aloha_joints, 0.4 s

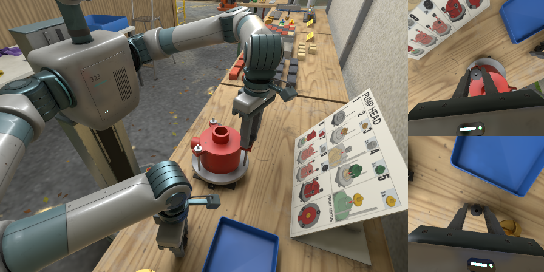R joints 90 50 -92 107 -91 88 -144, 585 -285 13, 0 0 -100, 36 -93 0, 48. L joints 106 12 -94 78 105 -93 -131, 654 9 168, 0 1 -100, -28 -96 -1, 32. Torso joints 630. Base. Camera 753 -445 586, -36 65 -67, 88 47 -2
[1.856, 0.216, -1.638, 1.358, 1.836, -1.629, -2.290, 0.25, 1.570, 0.878, -1.599, 1.871, -1.583, 1.542, -2.521, 0.38, 0.630, 0.000, 0.000, 0.000]

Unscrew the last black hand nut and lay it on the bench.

[1.871, 0.216, -1.666, 1.361, 1.862, -1.602, -1.989, 0.17, 1.579, 0.877, -1.595, 1.871, -1.575, 1.551, -2.520, 0.38, 0.631, 0.000, 0.000, 0.000]
